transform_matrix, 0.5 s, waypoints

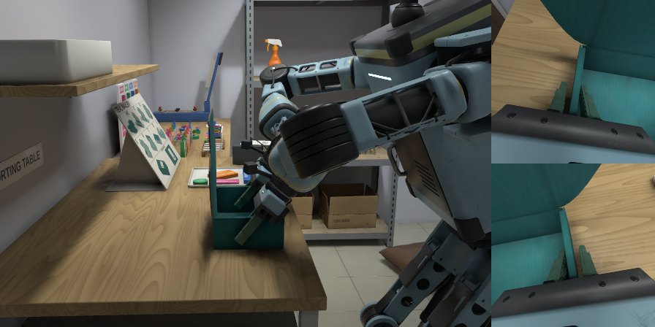R 478 -129 33, 63 -5 -77, 2 -100 8, 24. L 475 107 33, 63 8 -77, 0 -99 -10, 24. Base. Camera 477 1060 439, -1 -97 -25, -100 1 -1
right matrix: 0.776 0.016 0.630 0.478 0.065 -0.996 -0.055 -0.129 0.627 0.084 -0.774 0.033; gripper: 0.024
left matrix: 0.775 -0.001 0.632 0.475 -0.064 -0.995 0.077 0.107 0.629 -0.100 -0.771 0.033; gripper: 0.024
base: 0.000 0.000 0.000

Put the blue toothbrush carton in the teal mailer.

right matrix: 0.888 0.018 0.460 0.471 0.013 -1.000 0.012 -0.127 0.460 -0.005 -0.888 0.086; gripper: 0.036
left matrix: 0.888 0.026 0.460 0.468 0.022 -1.000 0.016 0.107 0.460 -0.004 -0.888 0.086; gripper: 0.036
